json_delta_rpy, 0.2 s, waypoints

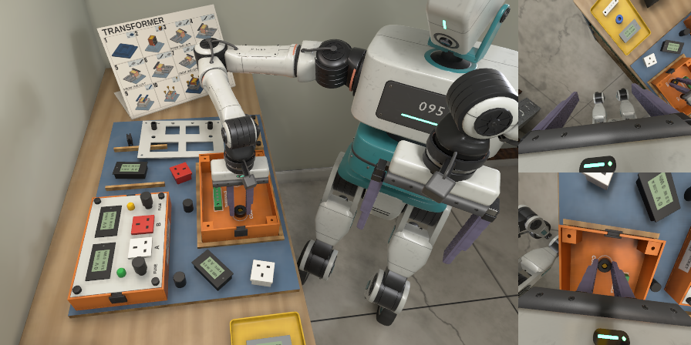R 347 -337 43, -1 0 -100, 57 -82 0, 31. L 440 22 293, 0 0 -100, 0 -100 0, 128. Base. Camera 846 -59 771, -63 -29 -72, -45 89 4

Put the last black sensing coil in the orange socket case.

{"right": {"position": {"x": 0.2, "y": 0.0, "z": -5.3}, "rotation": {"roll": 0.1, "pitch": -0.2, "yaw": 0.0}, "grip": 0.15}, "left": {"position": {"x": 0.4, "y": 0.7, "z": -0.1}}, "base": {"forward": 0.2, "left": 0.0, "turn_left": 0.0}}
